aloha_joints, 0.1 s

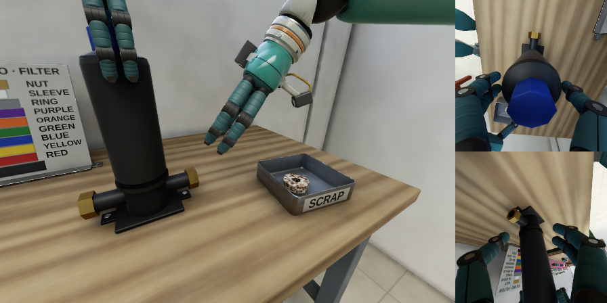R joints 73 59 -56 105 -81 63 74, 471 -69 160, 7 57 -82, -96 26 10, 70, tips 0 -44 146, 12 43 147, -12 43 146. L joints 125 43 -105 80 -56 79 72, 506 76 258, -1 0 -100, 94 33 -1, 98, tips 0 58 145, 12 -57 147, -12 -57 147. Torso joints 478. Base. Head -12 24. Camera 198 -20 251, 89 -20 -41, -21 -98 0
[2.189, 0.753, -1.837, 1.389, -0.971, 1.370, 1.250, 0.78, 0.000, 0.058, 0.145, 0.012, -0.057, 0.147, -0.012, -0.057, 0.147, 1.276, 1.029, -0.983, 1.831, -1.418, 1.100, 1.285, 0.56, 0.000, -0.044, 0.146, 0.012, 0.043, 0.147, -0.012, 0.043, 0.146, 0.478, 0.000, 0.000, 0.000, -0.217, 0.420]

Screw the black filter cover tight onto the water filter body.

[2.244, 0.740, -1.929, 1.389, -0.896, 1.322, 1.682, 0.79, 0.000, 0.059, 0.145, 0.012, -0.057, 0.147, -0.012, -0.058, 0.147, 1.276, 1.028, -0.984, 1.830, -1.418, 1.100, 1.286, 0.56, 0.000, -0.045, 0.146, 0.012, 0.043, 0.147, -0.012, 0.043, 0.146, 0.478, 0.000, 0.000, 0.000, -0.217, 0.420]
